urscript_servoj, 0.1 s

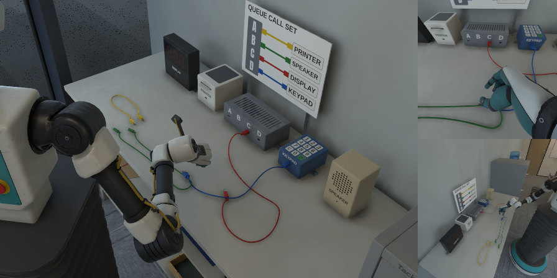R joints -17 31 115 10 -56 87, 411 -353 88, 38 44 -81, 57 -80 -16, 13, tips 15 28 125, 15 66 126, 6 44 74, -10 40 66, -21 40 59. Torso joints 408. Base. Camera -674 -564 1119, 75 10 -65, 14 -99 0
servoj([-0.3007, 0.5438, 2.0102, 0.1813, -0.9860, 1.5151])
rq_move(222)
set_thumb([0.015, 0.028, 0.125])
set_index([0.015, 0.066, 0.126])
set_middle([0.006, 0.044, 0.074])
set_ring([-0.010, 0.040, 0.066])
set_little([-0.021, 0.040, 0.059])
set_torso([0.408])
set_base([0.000, 0.000, 0.0000])

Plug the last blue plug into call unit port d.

servoj([-0.3075, 0.3708, 2.0364, -0.0562, -1.0760, 1.4080])
set_thumb([0.015, 0.027, 0.124])
set_base([0.000, 0.000, 0.0005])
